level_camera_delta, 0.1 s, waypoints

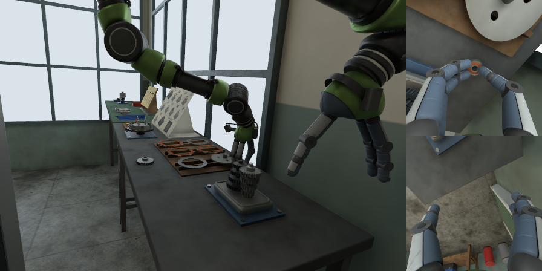R 227 131 354, 0 100 0, 100 0 7, 126, tips 0 -75 146, 12 74 147, -12 74 147. L 152 278 751, 0 100 0, 71 0 70, 13, tips 0 16 144, 12 -14 146, -12 -14 146. Base. Camera 319, 1 24 97, 100 -6 0

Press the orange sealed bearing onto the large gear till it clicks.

R499500500500500500500 L497428475500502500487t500487494i500510496m500511496 B500500500
